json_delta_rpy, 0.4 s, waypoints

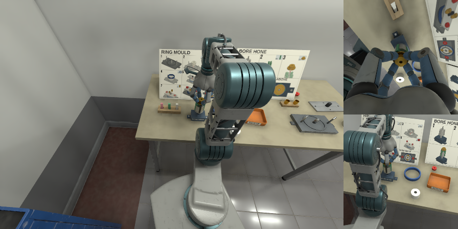R 476 -154 151, 0 0 -100, -3 -100 0, 25, tips 0 -22 157, 22 0 156, 0 22 157, -22 0 157. Camera 14 142 653, 62 -18 -77, -28 -96 0

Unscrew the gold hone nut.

{"arm": {"position": {"x": 0.1, "y": -0.1, "z": 0.9}, "rotation": {"roll": 0.2, "pitch": -0.4, "yaw": 56.6}, "grip": 0.07, "thumb": {"thumb_x": 0.0, "thumb_y": 12.8, "thumb_z": -6.3}, "index": {"index_x": -19.1, "index_y": 0.0, "index_z": -10.1}, "middle": {"middle_x": 0.0, "middle_y": -18.9, "middle_z": -9.9}, "ring": {"ring_x": 19.7, "ring_y": 0.0, "ring_z": -10.4}}}
